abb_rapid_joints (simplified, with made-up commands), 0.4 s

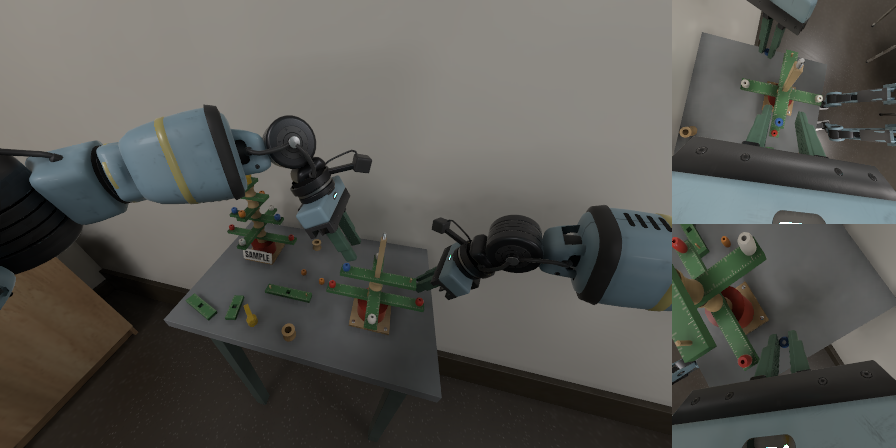R joints 129 56 -113 113 -91 44 1, 526 -195 873, 28 41 -87, 83 -56 0, 14. L joints 129 20 -92 85 -60 70 -42, 512 -31 1004, -14 -48 -87, -97 26 1, 34. Torso joints 382. Base. Head 0 38. Camera 209 0 1296, 78 0 -62, 0 -100 0
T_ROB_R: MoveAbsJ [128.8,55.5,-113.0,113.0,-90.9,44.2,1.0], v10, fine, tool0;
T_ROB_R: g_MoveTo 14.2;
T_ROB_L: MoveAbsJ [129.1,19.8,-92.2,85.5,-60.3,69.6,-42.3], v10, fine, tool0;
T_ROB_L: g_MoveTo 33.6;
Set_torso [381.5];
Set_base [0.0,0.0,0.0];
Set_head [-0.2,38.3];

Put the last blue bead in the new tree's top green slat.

T_ROB_R: MoveAbsJ [135.4,56.2,-109.9,116.7,-94.9,52.2,21.5], v200, fine, tool0;
T_ROB_R: g_MoveTo 0.0;
T_ROB_L: MoveAbsJ [129.0,19.8,-92.2,85.5,-60.4,69.4,-42.3], v10, fine, tool0;
Set_torso [383.0];
